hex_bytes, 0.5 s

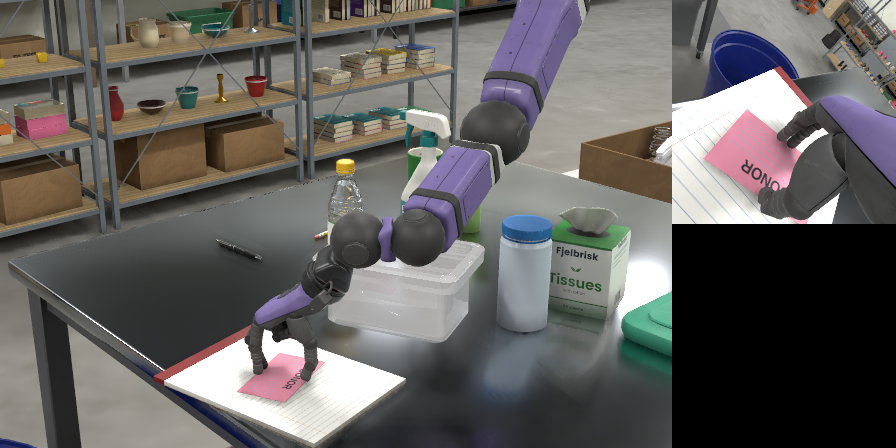R -85 682 1269, 1 100 -1, -92 1 39, 56, tips 14 12 122, 23 82 123, 6 83 123, -8 29 64, -17 31 56. Base. Camera 705, 0 34 94, 100 1 0

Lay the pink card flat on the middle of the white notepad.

8008008008008008003818017048108078C07F28018B38037F98088987F5807869800800800
